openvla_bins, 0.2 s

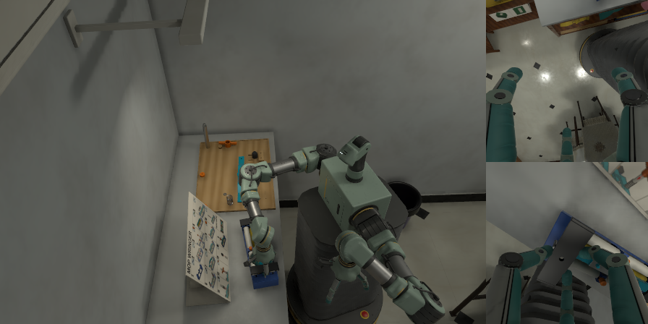R 90 445 1692, 5 70 71, -16 -69 70, 44, tips 0 -33 146, 24 15 146, -25 14 146. L 346 423 1380, 6 70 71, -30 -66 68, 142, tips 0 82 147, 71 -41 147, -71 -41 147. Base. Camera 1624, -6 -70 -71

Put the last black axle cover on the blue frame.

129 135 125 128 127 127 52 128 128 128 128 128 128 128 128 128 128 128 128 128 128 128 255 128 128 128 128 128 128 128 128 128 128 128 128
